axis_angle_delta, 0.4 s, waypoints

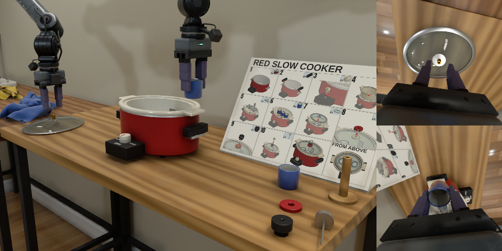R 344 -284 207, 0 0 -100, -100 -6 0, 48. L 214 301 82, 0 0 -100, 100 5 0, 40. Base. Camera -361 -991 369, 67 69 -26, 72 -70 0

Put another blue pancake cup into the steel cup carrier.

right position: 0.0 14.0 1.6; rotation: 0.36 0.23 -0.90 0.3; gripper: 4.4
left position: 0.0 0.0 0.1
base: 0.0 0.0 0.0
